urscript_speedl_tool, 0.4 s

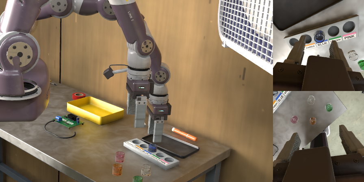R 29 473 1203, 0 100 0, 22 0 -98, 94. L 105 606 1381, -1 100 0, 22 0 -98, 58. Camera 683, 2 31 95, 100 -7 0

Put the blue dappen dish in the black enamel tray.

speedl(in_tool([0.000, 0.000, 0.000, 0.00, 0.00, 0.00]), a=5) # right
rq_move(0) # right
speedl(in_tool([-0.003, -0.001, 0.004, 0.00, 0.00, 0.00]), a=5) # left
rq_move(98) # left
